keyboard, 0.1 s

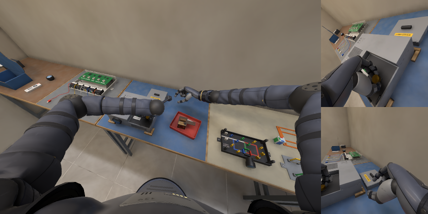R 112 496 484, -71 70 -1, -37 -36 86, 16, tips 15 25 125, 15 69 126, 7 43 74, -10 40 66, -21 39 60. L -79 552 380, 0 100 0, 68 0 -73, 17, tips 15 -29 124, 23 -61 124, 6 -61 125, -10 -40 64, -21 -39 58. Base. Head 4 50. Camera 631, 0 77 64, 100 0 0

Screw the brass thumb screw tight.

L> e4 x15 thumb -1 3 1 index 0 -1 1 ring 0 0 -1
